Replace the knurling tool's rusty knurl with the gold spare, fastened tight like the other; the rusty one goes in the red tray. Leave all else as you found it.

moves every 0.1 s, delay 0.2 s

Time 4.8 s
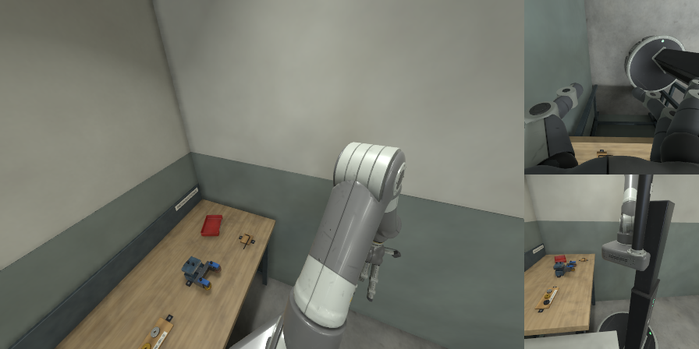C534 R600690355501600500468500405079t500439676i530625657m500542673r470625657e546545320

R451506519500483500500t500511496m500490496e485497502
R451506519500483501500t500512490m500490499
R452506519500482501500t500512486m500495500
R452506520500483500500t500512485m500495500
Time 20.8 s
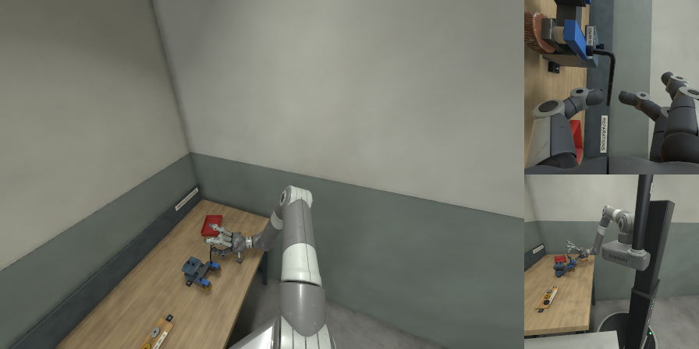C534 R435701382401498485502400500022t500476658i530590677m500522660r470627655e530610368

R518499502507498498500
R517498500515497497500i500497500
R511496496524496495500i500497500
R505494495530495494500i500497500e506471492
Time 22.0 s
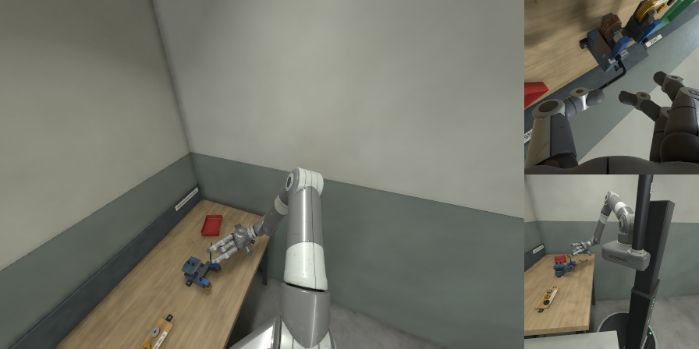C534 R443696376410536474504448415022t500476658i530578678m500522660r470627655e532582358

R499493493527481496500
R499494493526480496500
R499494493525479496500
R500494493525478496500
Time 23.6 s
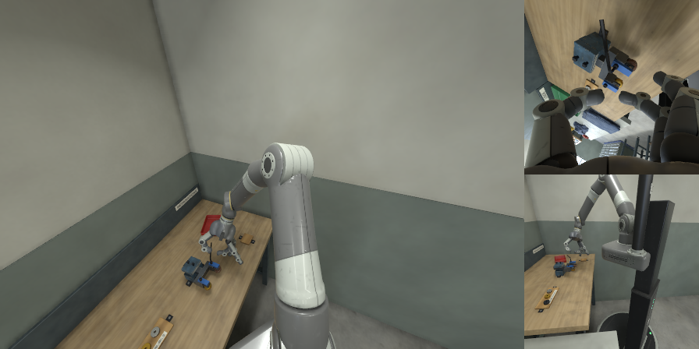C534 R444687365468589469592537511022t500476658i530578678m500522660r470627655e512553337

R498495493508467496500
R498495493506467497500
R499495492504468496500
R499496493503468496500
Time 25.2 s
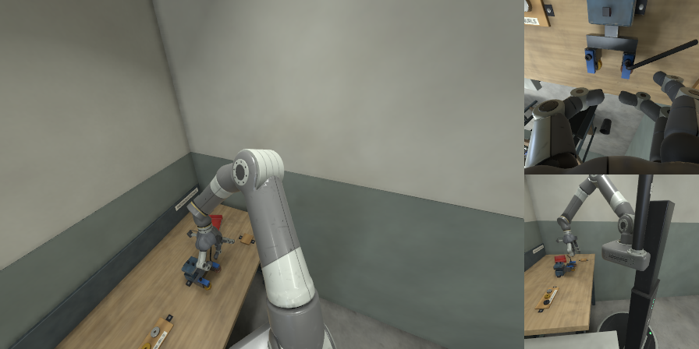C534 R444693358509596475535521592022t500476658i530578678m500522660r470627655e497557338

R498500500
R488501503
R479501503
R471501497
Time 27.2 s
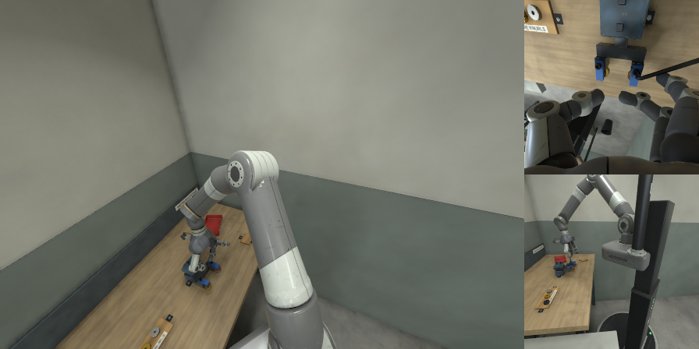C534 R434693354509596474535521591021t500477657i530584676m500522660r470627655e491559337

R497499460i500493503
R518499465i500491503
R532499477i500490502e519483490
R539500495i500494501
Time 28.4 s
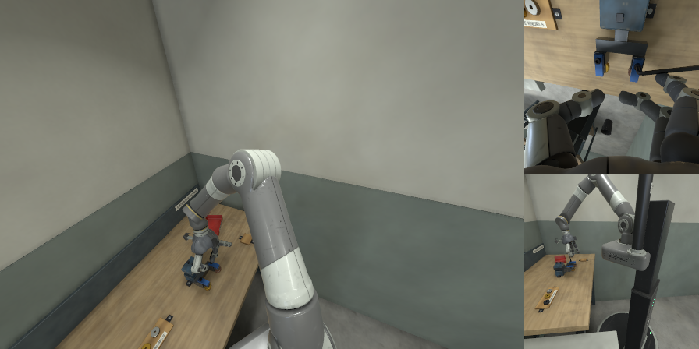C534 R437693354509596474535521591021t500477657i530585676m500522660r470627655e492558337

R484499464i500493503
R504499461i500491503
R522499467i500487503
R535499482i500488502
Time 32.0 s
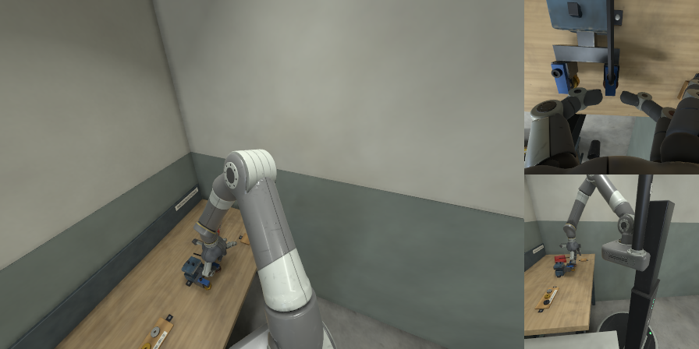C534 R445709363500600500535500594027t500473658i530624657m500524660r470625656e492557335

hold
hold
Rt500505500m500494500
Rt500508500m500492500
Rt500502499i500499500m500496498r500498502
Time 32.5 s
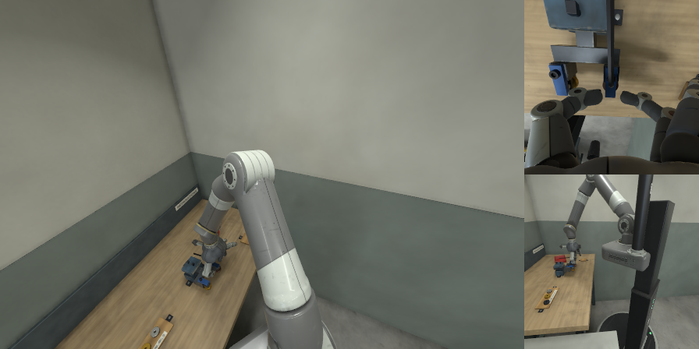C534 R445709363500600500535500594026t500474658i530624657m500523660r470625656e491557335

Rt500502500i500500499m500496500r500500501
Rt500502500i500501499m500495500
Rm500496501
Rt500504500m500496500
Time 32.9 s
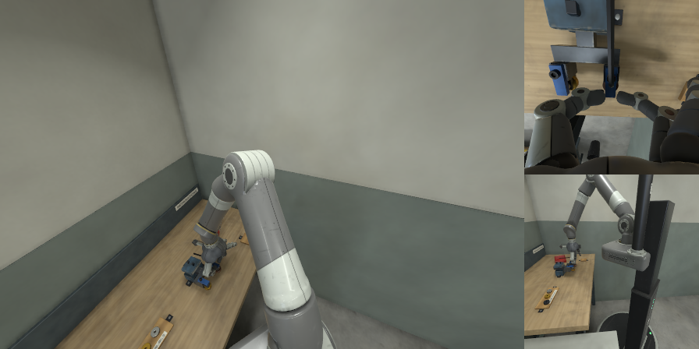C534 R445709363500600500535500594015t500478658i530624657m500517660r470625657e491557335

Rt500505500
Rt500501500
Rt500502498i500497502m500494497r500499500
Rt500505496i500493506m500489494r500496503
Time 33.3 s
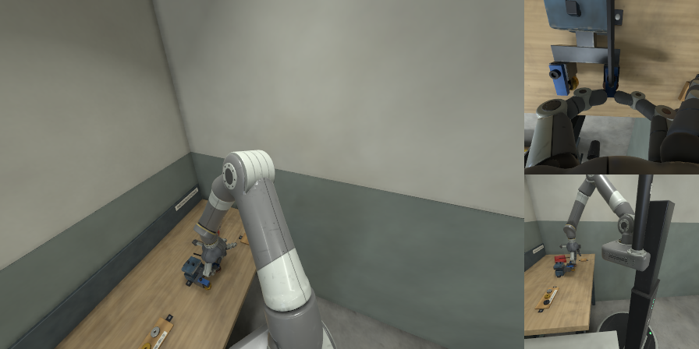C534 R445709363500600500535500594010t500481659i530625657m500515661r470624658e491557335

Rt500507495i500493506m500487492r500492506
R500499500t500507496i500492506m500488493r500493506
R500498500500499500500t500508496i500492506m500487493r500495504
R500497500i500492506m500488494r500497502
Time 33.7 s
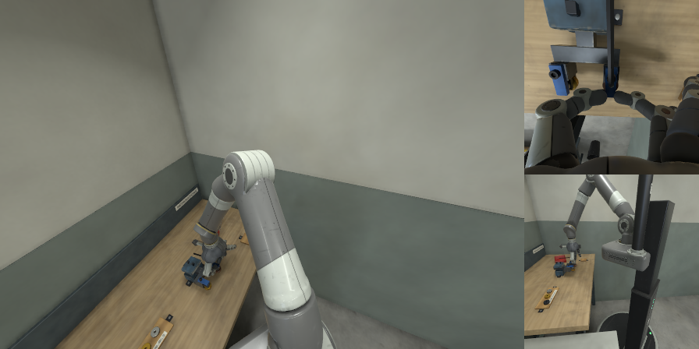C534 R445709363500600500535500594010t500480658i530618663m500514660r470612667e492557335

R501497500t500507496i500492505r500497502
R500498500500501500500i500492505m500489494
R500499499500503500500i500492505r500498501
R499499499500505500500t500506497i500492505m500490495r500497501
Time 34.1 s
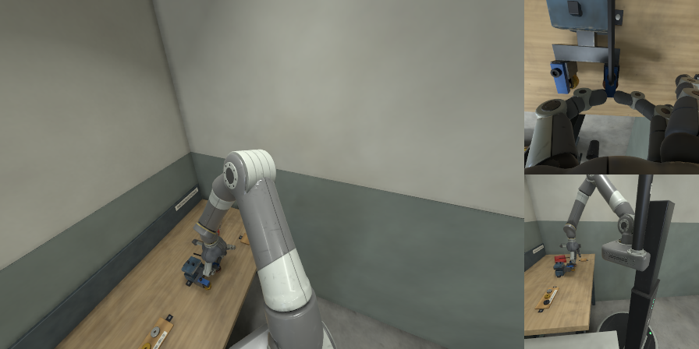C534 R445708363500600500535500594010t500480658i530609669m500514660r470609669e492556335

R499499498500507500500i500492505r500497502
R499499497500511500500i500494503m500491495r500495503
R498500496500517500500r500494503
R497500495500522500500r500497501
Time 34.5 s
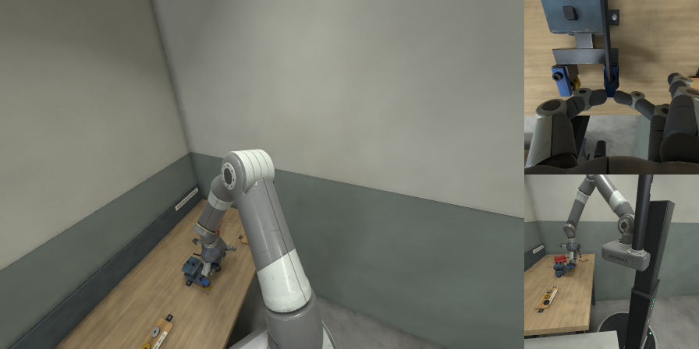C534 R445708362500600500546500589010t500480659i530599675m500514660r470606671e491556333

R496500494500526500500i500498501m500492496r500498501
R494499494500529500500t500505497i500497501r500496502
R493499494501531500500e488498491
R492499495501533500500r500497501e487498490
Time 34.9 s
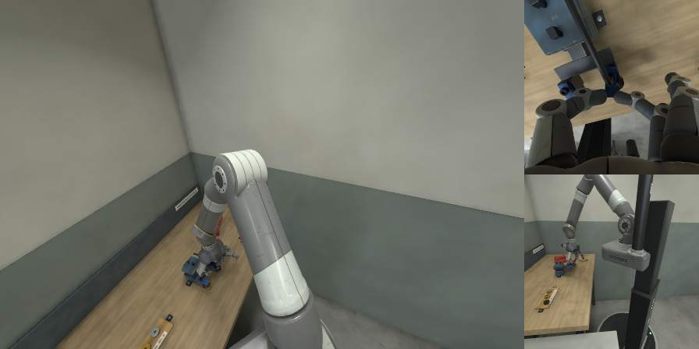C534 R444708360500600500572500569010t500480659i530597676m500514660r470602673e487555331

R492500496500533500500r500498501
R491500497500532500500r500498501
R492500498500531500500
R492499499500529500500
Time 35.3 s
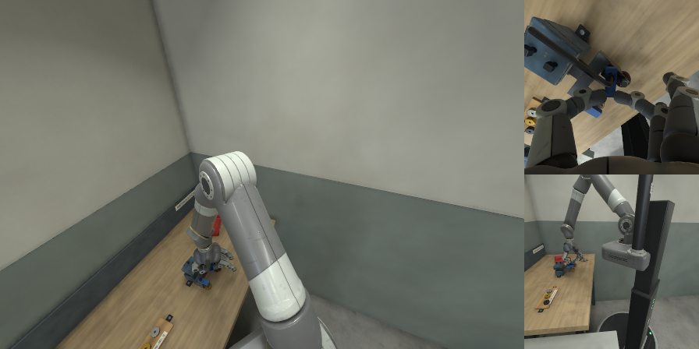C534 R439708358500600500598500519010t500480659i530594676m500514661r470597676e480555325

R493499500500526500500
R494500500500523500500
R495500500500519500500
R496500501501514500500
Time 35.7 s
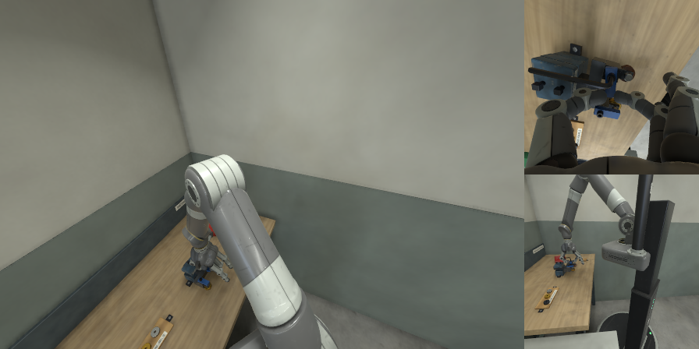C534 R436708357500600500597500478010t500480659i530594676m500514661r470596676e475555322

hold
R500501500500501500500
R501501500
hold
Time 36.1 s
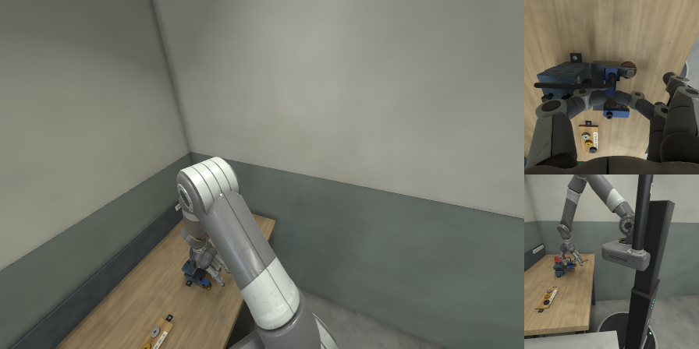C534 R435708358500600500594500465010t500480659i530594676m500514661r470596676e473555320

R500500500500500500500
hold
Rt500504498m500495497
Rt500501499m500499499
Rt500499500m500501500
Rt500497500m500503500
Rt500496500m500504500
Rt500494500i500511494m500509500r500511494
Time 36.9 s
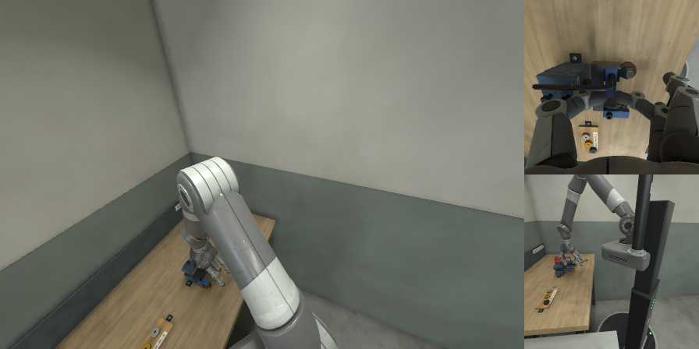C534 R435708358500600500594500465011t500480658i530594676m500514660r470596676e472556320

Rt500496500i500519489m500507500r500517490
Rt500498500i500522487r500520487
Ri500519488r500516489
Ri500513491r500513490
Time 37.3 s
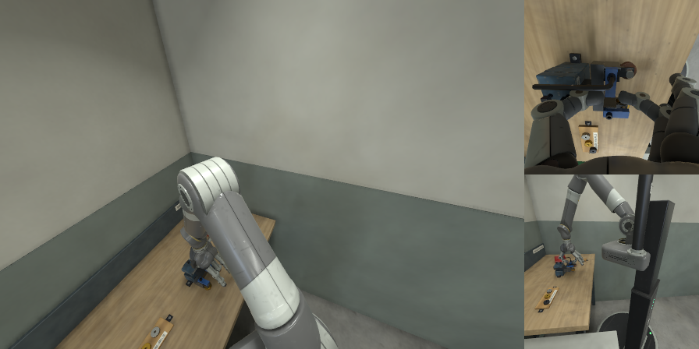C534 R435708358500600500594500465024t500475658i530610668m500522661r470610668e473556320

Ri500508494r500509493
R500498500
R500495500i500502498e505497501
R501490500500499500500r500501499
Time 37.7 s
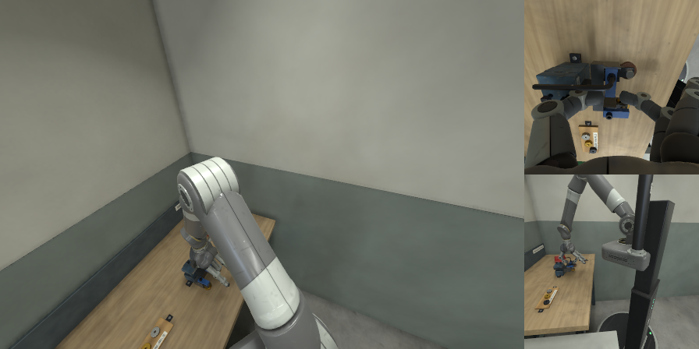C534 R435708358500600500594500465025t500475658i530623658m500523661r470624658e473555320

R501487500500495500500
R503488501500486500500
R504491502500478500500
R505496503500472500500
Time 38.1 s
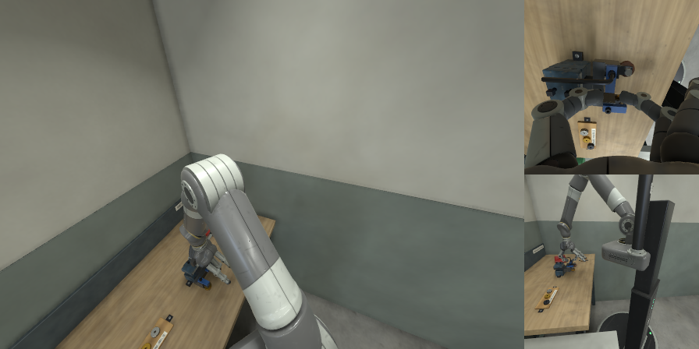C534 R436703358500600500597500475025t500475658i530625657m500523661r470624657e477552320

R506500504499470500500
R506501504499469500500
R506501503500469500500
R506501502500469500500
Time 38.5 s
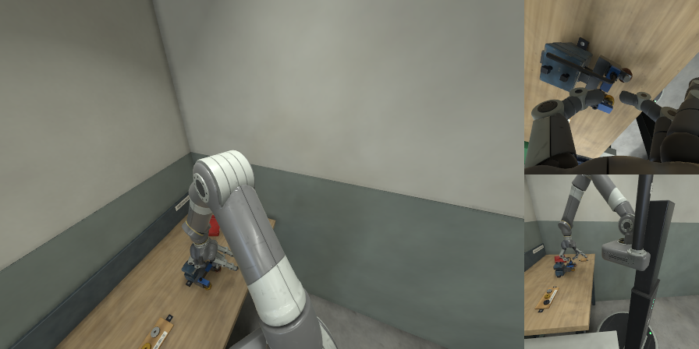C534 R438702359500600500599500514025t500475658i530625657m500523661r470625657e480552322

R506501503500469500500e513502511
R506502504500469500500e514503512
R506501503500469500500
R506501502500469500500
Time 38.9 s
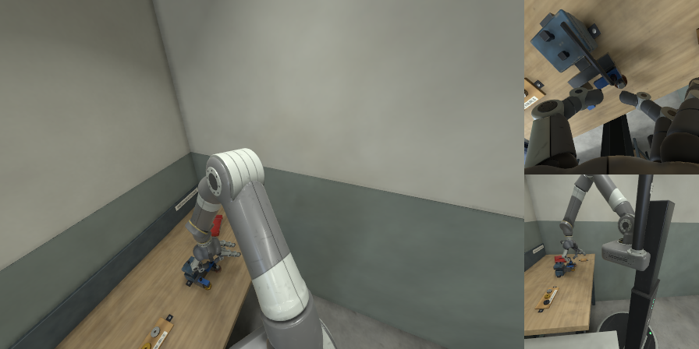C534 R441703361500600500580500559025t500475658i530625657m500523661r470625657e485552326

R506501503500469500500
R506501503500469500500
R506503503500471500500
R505509502500476500500
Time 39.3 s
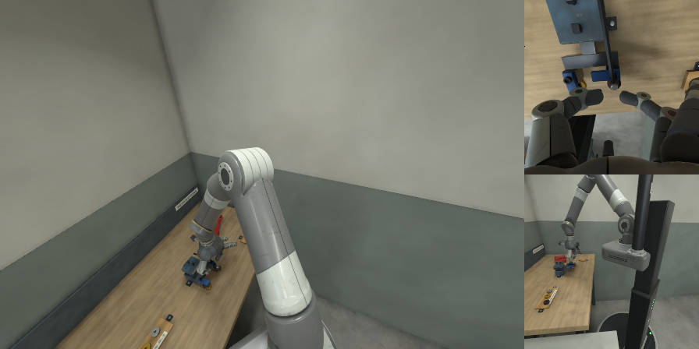C534 R443703362500600500537500593025t500475658i530625657m500523661r470625657e492553331

R503515502499482500500
R501517501499490500500
R501516501500497500500
R500510500
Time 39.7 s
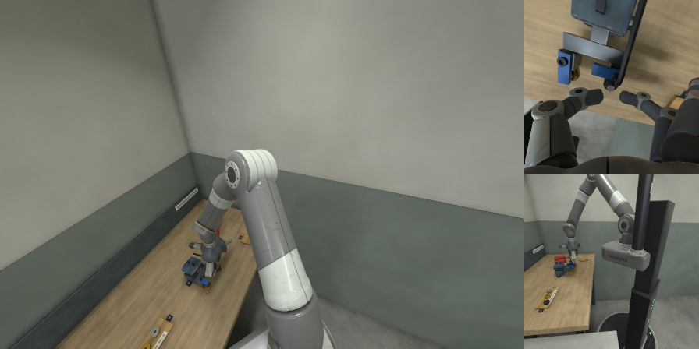C534 R445708363500600500511500599025t500475658i530625657m500523661r470625657e493556335

R500504499
hold
hold
hold
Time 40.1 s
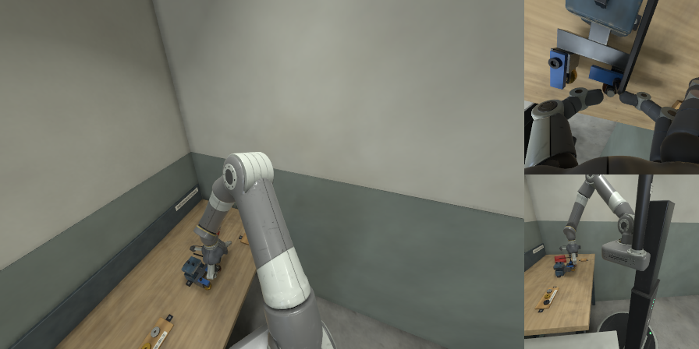C534 R445712363500600500510500600025t500475658i530625657m500523661r470625657e491559337

Rt500505500m500494500
hold
Rt500505500
Rt500504499m500494499
Rm500494500
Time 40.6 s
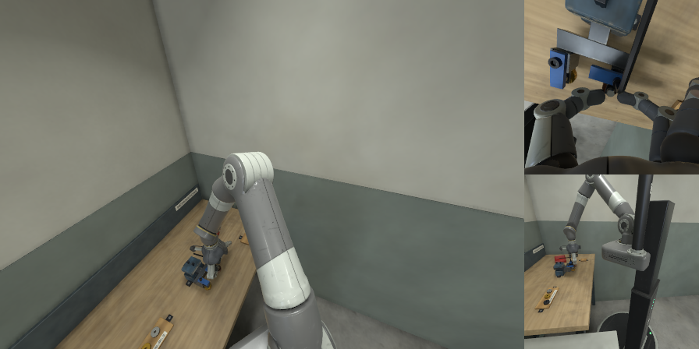C534 R445712363500600500510500600015t500479658i530625657m500518661r470625657e491559337

Rt500503500
Rt500504500m500495500
Rt500504500m500494500
Rt500501500m500498500
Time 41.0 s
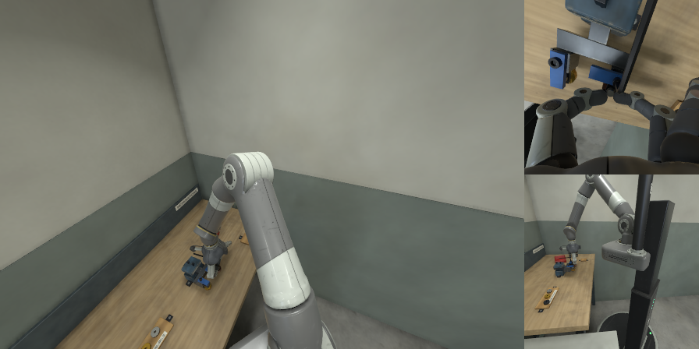C534 R445712363500600500510500600007t500482658i530625657m500512661r470625657e491559337

Rt500502498i500498501m500495497r500499501
R500501500t500505496i500494505m500490493r500493506
Rt500508494i500493506m500486490
R500500500t500508495i500492506m500486491r500492506
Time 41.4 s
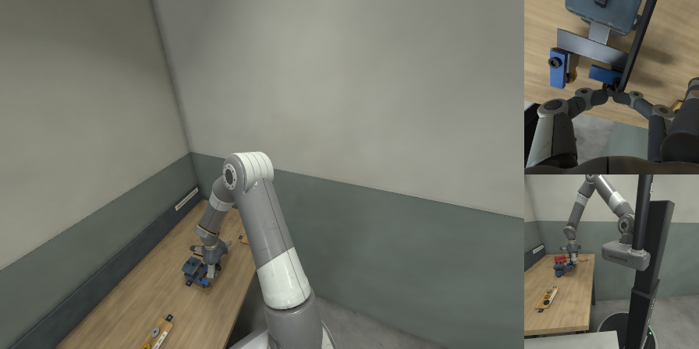C534 R445712363500600500510500600006t500482659i530623658m500511661r470624657e491559337

R500498500t500509495i500492506m500485491r500492506
R500495500i500492506r500492506
R500491500i500492505r500492505e506495498
R500487500i500492505r500492505e508493496
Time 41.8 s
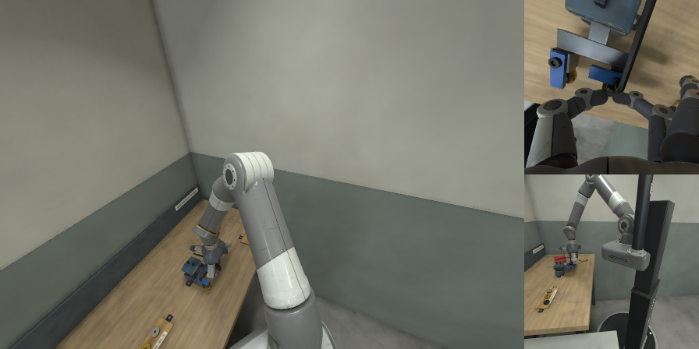C534 R445711363500600500510500600006t500482658i530614665m500511661r470614665e491559337

R500483500i500492505r500492505e509490493
R500480500i500492505r500492505e510489491
R500478500i500492505r500492505e509488490
R498477498i500493504r500494503e508488489
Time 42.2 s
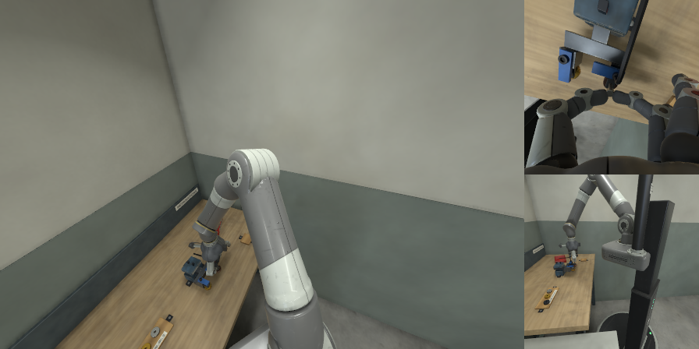C534 R445704363500600500510500600006t500482658i530604672m500511661r470604672e495554334

R491474491e505487485
R483475482e499487482
R474482472r500497501e490491483
R468492465e483496487
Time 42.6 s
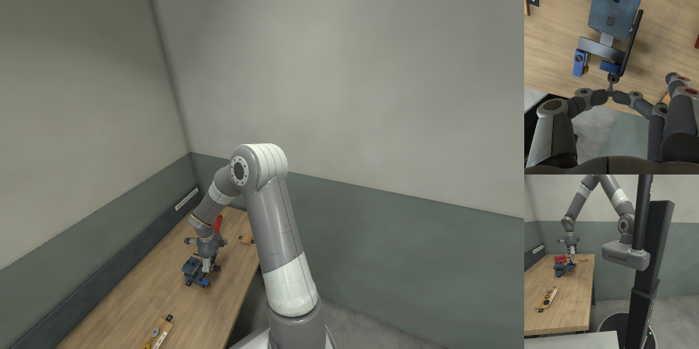C534 R441693359500600500510500600006t500482658i530597676m500511661r470598675e497548327

R465498462e479500489
R464501462e477502490
R465504462e475505491
R466506463e474507492
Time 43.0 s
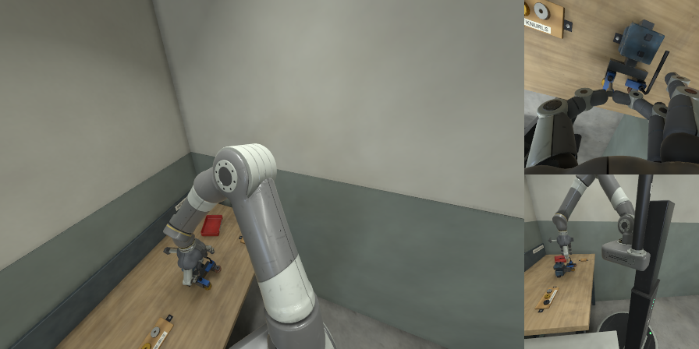C534 R426691343500600500510500600006t500482658i530597676m500511661r470595676e488548322

R466508464e473508493
R467511464e472510493
R467513464e471513492
R468515465
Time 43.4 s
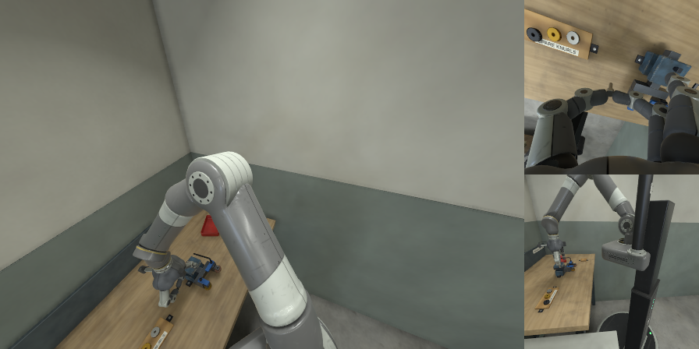C534 R413694328500600500510500600006t500482658i530597676m500511661r470595676e479550319

R468517466
R470521468
R476527474
R484530482
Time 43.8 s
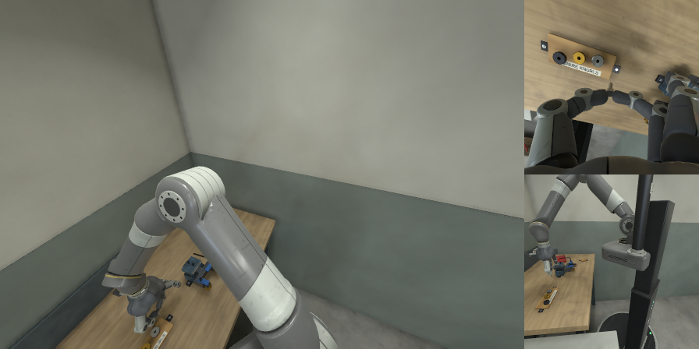C534 R397703311501600500510500600006t500482658i530597676m500511661r470595676e462559313

R492527491
R498520498
R500511500
R501504500
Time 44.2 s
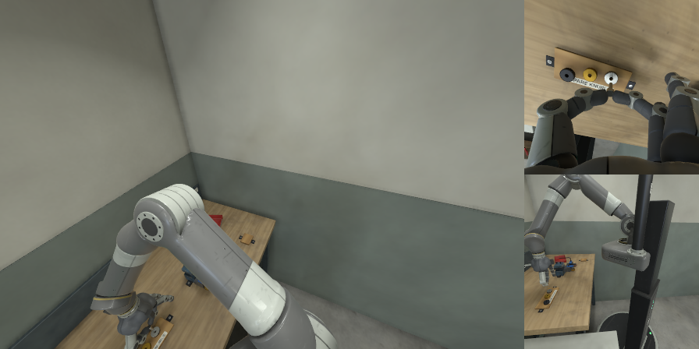C534 R393714306501600500510500600006t500482658i530597676m500511661r470595676e454566312

R500501500
hold
hold
R501502501498500500500
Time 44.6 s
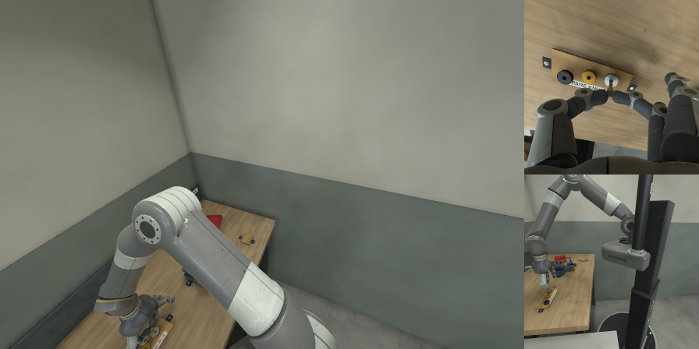C534 R393716306500600500510500600006t500482658i530597676m500511661r470595676e452568312

R501504502496500501500
R501505503
R501505501
R500505499499500500500
R500504500
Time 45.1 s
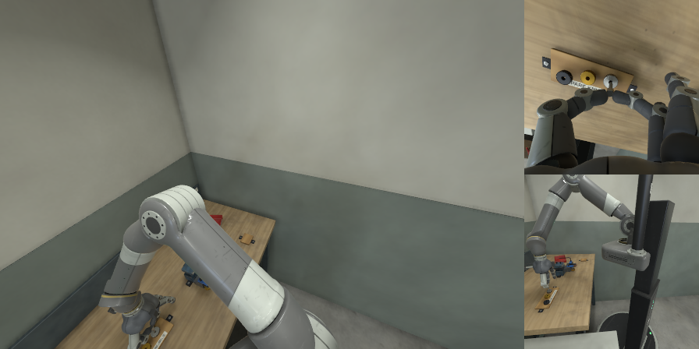C534 R393717306499600496510504599006t500482658i530597676m500511661r470595676e453570315

R500503501500500500500
R500503500
R500504499
R501505500e499504503
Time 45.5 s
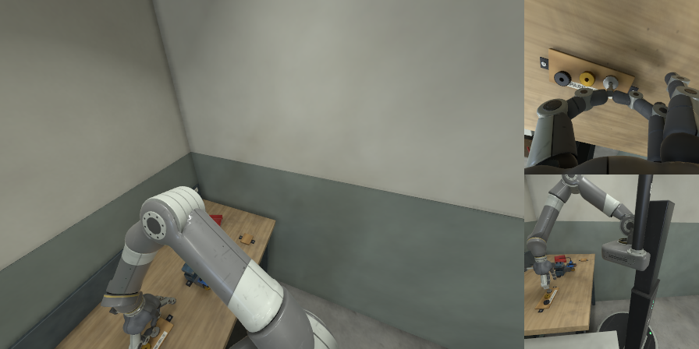C534 R393719306499600496510504599006t500482658i530597676m500511661r470595676e452571315

R501505501
R501505500
hold
hold
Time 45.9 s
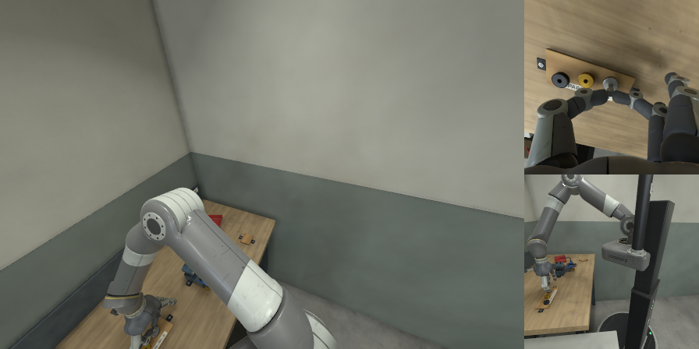C534 R393721306499600496510504599006t500482658i530597676m500511661r470595676e452573316

hold
Rt500507496m500489494
Rt500502499m500496498
Rt500499500m500501500
Rt500498500m500502500
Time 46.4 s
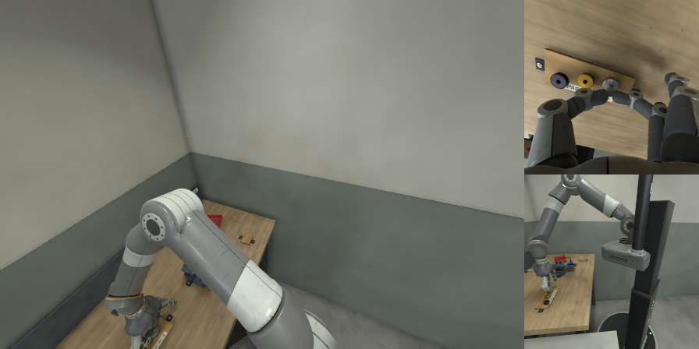C534 R393722306499600496510504599006t500482658i530597676m500511661r470595676e451573316

Rt500496500m500504500
Rt500492500i500508496m500510500r500508496
Rt500486500i500516491m500517500r500517491
Ri500521487m500515499r500517490
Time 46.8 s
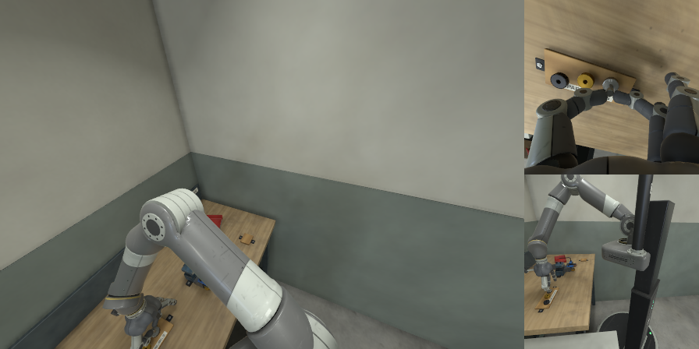C534 R393722306499600496510504599010t500480659i530597676m500514661r470595676e451573316

Ri500516488r500516489
Rt500497500i500511491r500514489
Ri500509492r500511491
R500498500i500508493r500507494
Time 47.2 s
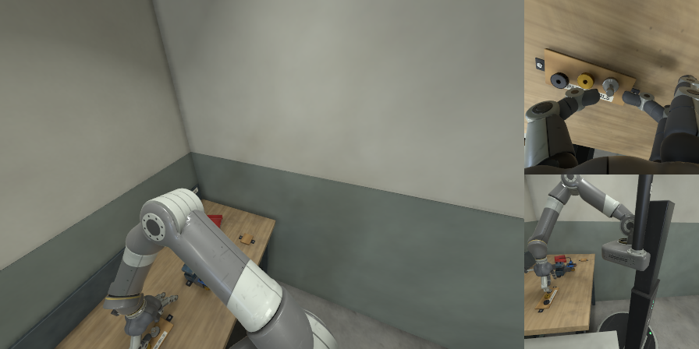C534 R393722306499600496510504599037t500468658i530615665m500528660r470612666e451573316

R500494500r500504497
R500487500i500503497
R501479501i500503497
R504468505
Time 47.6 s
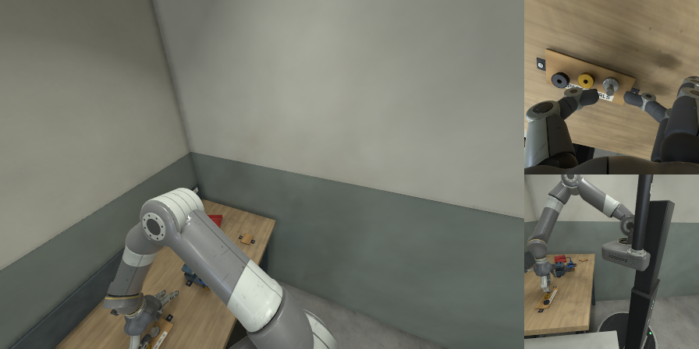C534 R393721306499600496510504599039t500467658i530620661m500530660r470623658e452572316

R509461510t500500499i500503497
R518463518i500503497
R525469526500500499500i500503497
R530474532501500499500i500503497e534480509
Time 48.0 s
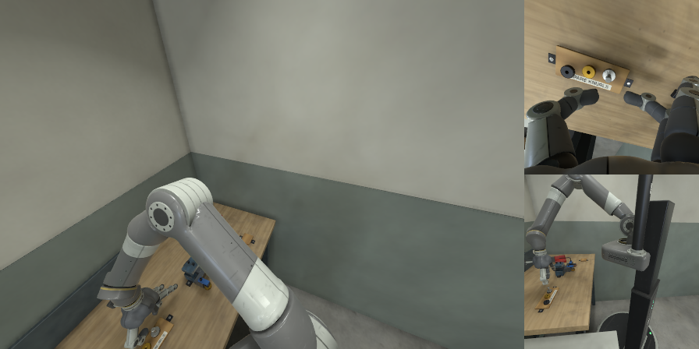C534 R395708309499600496510504599039t500467658i530618663m500530660r470625657e459563316

R532478534i500504496
R533482535i500505496
R533486536i500506495
R534490537501500499500
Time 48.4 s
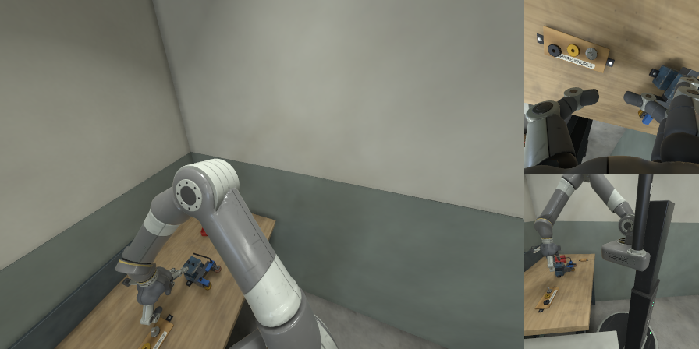C534 R407695322499600497510503599039t500468658i530615665m500530660r470625657e474553319

R535493537i500505496
R535497537i500505496
R535502538i500505496
R534507538501500500500i500503497e519502515
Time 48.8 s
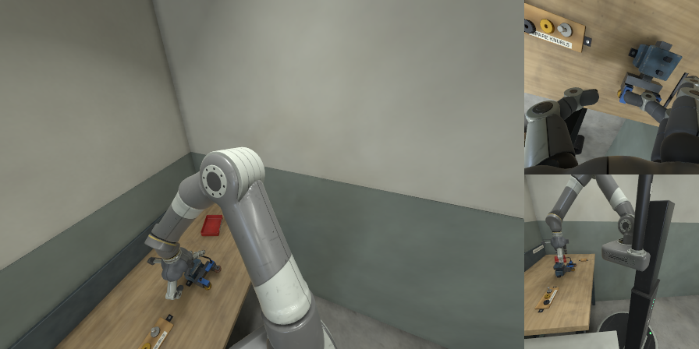C534 R424690340500600498509502600039t500468658i530620661m500530660r470625657e489548322

R533512536e517505516
R530519532i500502498e510510517
R526527527501501499500e504514520
R516537517
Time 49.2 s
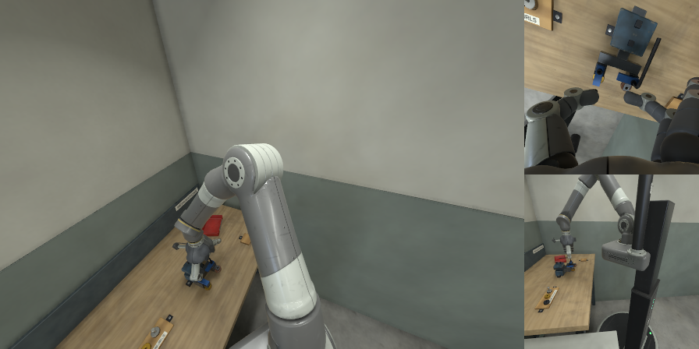C534 R439694356499600499509501600039t500468658i530624658m500530660r470625657e496550329

R506543507501500500500
R501537502
R500525500
R500514499
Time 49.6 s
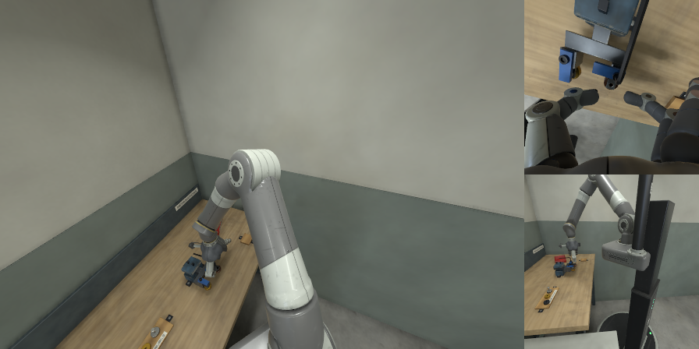C534 R445711363500600499510501600039t500468658i530625657m500530660r470625657e492560339

R500506500
R500502500
hold
hold
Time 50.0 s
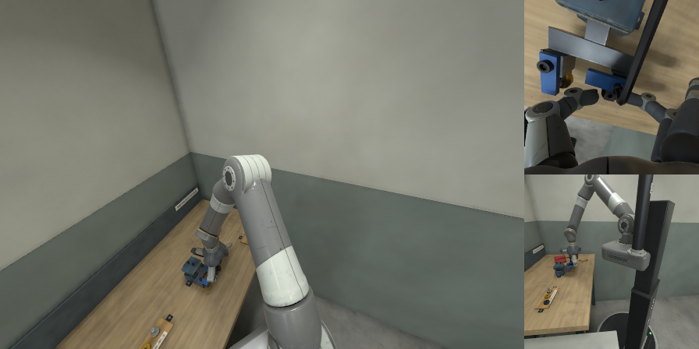C534 R445717363500600500510500600039t500468658i530625657m500530660r470625657e490562340

hold
Rt500509500m500492500
Rt500501500m500498500
Rt500503499i500496503m500495498r500496503
Rt500503500i500501500m500495500r500500499
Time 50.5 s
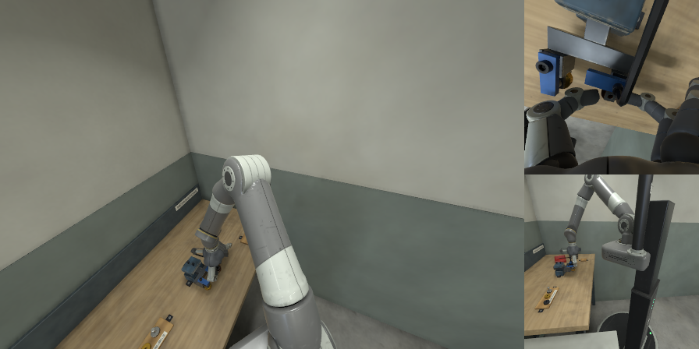C534 R445717363500600500510500600031t500472658i530625657m500526660r470625657e490562340

Rt500503500i500501499m500496500r500501499
Rt500503500m500496501
Rt500504500m500497500
hold
